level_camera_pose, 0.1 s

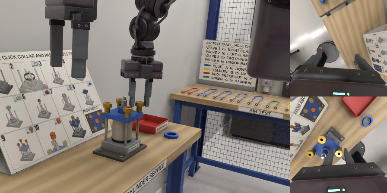R 0 212 885, 0 100 0, 94 0 33, 33. L -127 72 530, 0 100 0, -52 0 86, 110. Base. Camera 358, 2 21 98, 100 -8 0
R500553471500600500594500533033 L468518383500600500448500586110 B500500500

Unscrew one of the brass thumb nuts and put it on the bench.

R500553471500600500599500514033
